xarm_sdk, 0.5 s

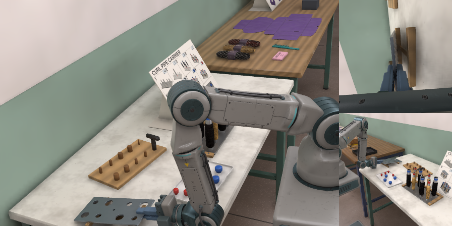R 568 162 50, 98 -6 -17, -17 1 -98, 5. Base. Camera 62 1058 906, 35 -82 -46, -94 -34 -10
arm.set_servo_cartesian([568.3, 162.5, 50.4, -100.0, 0.1, -93.4])
arm.set_gripper_position(38)
base.move(0.0, 0.0, 0.0)

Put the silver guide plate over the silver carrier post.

arm.set_servo_cartesian([558.1, 148.0, 118.2, -89.5, 0.1, -98.0])
arm.set_gripper_position(3)
